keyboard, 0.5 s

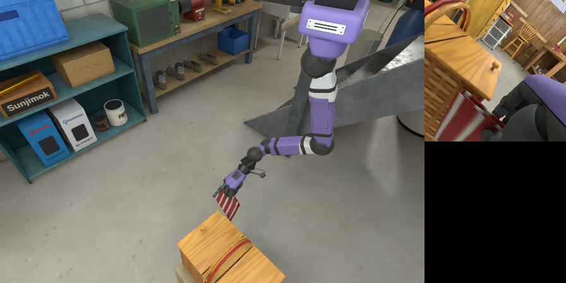R 93 1100 717, -19 97 -18, -72 -26 -64, 5, tips 18 39 120, 21 60 122, 2 57 123, -17 141 93, -27 53 107. Base. Camera 1714, 0 71 70, 100 0 0

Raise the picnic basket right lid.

> a10 f79 s7 q6 x5
